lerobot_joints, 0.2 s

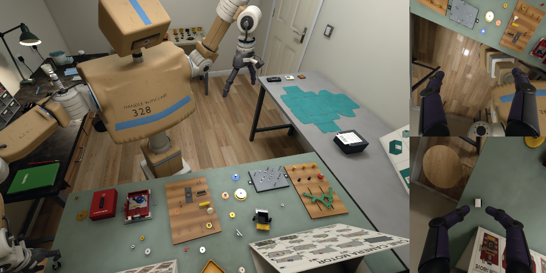R joints 90 63 -125 63 -68 15 2, 296 -592 68, -17 0 -98, 0 100 0, 29, tips 0 -23 146, 0 23 146. L joints 165 28 -129 106 -84 60 -123, 298 281 478, 0 0 -100, 0 -100 0, 126, tips 0 75 146, 0 -74 147. Torso joints 588. Base. Camera 767 -220 888, -58 40 -71, 58 81 -1
{"right_j1.pos": 89.9, "right_j2.pos": 63.0, "right_j3.pos": -125.1, "right_j4.pos": 63.1, "right_j5.pos": -67.7, "right_j6.pos": 15.5, "right_j7.pos": 1.8, "right_grip.pos": 23, "right_thumb_x.pos": 0.0, "right_thumb_y.pos": -23.1, "right_thumb_z.pos": 146.1, "right_index_x.pos": 0.0, "right_index_y.pos": 22.6, "right_index_z.pos": 146.4, "left_j1.pos": 165.0, "left_j2.pos": 28.2, "left_j3.pos": -128.8, "left_j4.pos": 105.8, "left_j5.pos": -84.1, "left_j6.pos": 60.4, "left_j7.pos": -122.7, "left_grip.pos": 100, "left_thumb_x.pos": 0.0, "left_thumb_y.pos": 74.6, "left_thumb_z.pos": 146.0, "left_index_x.pos": 0.0, "left_index_y.pos": -74.1, "left_index_z.pos": 146.5, "t1.pos": 587.9, "forward.pos": 0.0, "left.pos": 0.0, "turn_left.pos": 0.0}

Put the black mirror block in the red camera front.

{"right_j1.pos": 88.0, "right_j2.pos": 62.3, "right_j3.pos": -125.0, "right_j4.pos": 62.0, "right_j5.pos": -66.0, "right_j6.pos": 15.9, "right_j7.pos": 1.7, "right_grip.pos": 23, "right_thumb_x.pos": 0.0, "right_thumb_y.pos": -23.2, "right_thumb_z.pos": 146.0, "right_index_x.pos": 0.0, "right_index_y.pos": 22.7, "right_index_z.pos": 146.4, "left_j1.pos": 165.0, "left_j2.pos": 28.2, "left_j3.pos": -128.8, "left_j4.pos": 105.7, "left_j5.pos": -84.1, "left_j6.pos": 60.4, "left_j7.pos": -122.7, "left_grip.pos": 100, "left_thumb_x.pos": 0.0, "left_thumb_y.pos": 74.6, "left_thumb_z.pos": 146.0, "left_index_x.pos": 0.0, "left_index_y.pos": -74.1, "left_index_z.pos": 146.5, "t1.pos": 587.9, "forward.pos": 0.0, "left.pos": 0.0, "turn_left.pos": 0.0}
